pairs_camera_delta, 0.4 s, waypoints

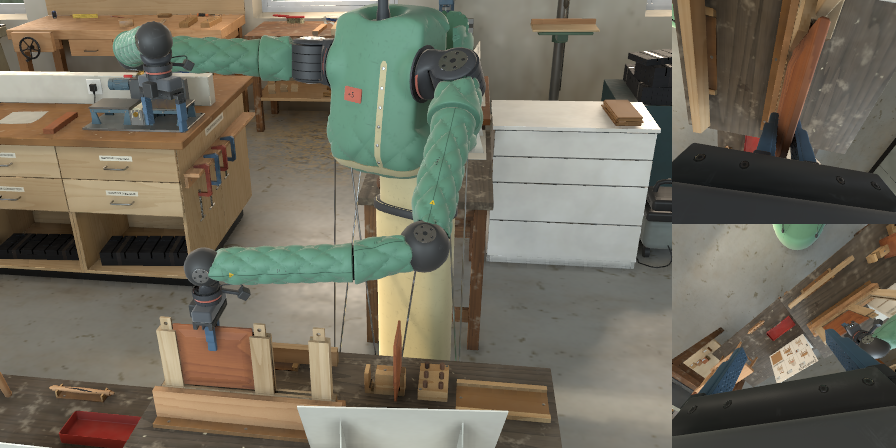R -430 -256 1817, 4 90 44, 82 23 -53, 110. L -291 284 1715, 4 89 44, -17 44 -88, 17. Base. Camera 1231, -4 -90 -44

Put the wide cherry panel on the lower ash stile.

R: position x=+0 y=+0 z=+0 rotation rx=+0.0 ry=+0.0 rz=+0.1 | L: position x=+1 y=+10 z=+5 rotation rx=+0.0 ry=-0.1 rz=+0.0 grip=-17 | base forward=+0 left=+0 turn_left=+0.0
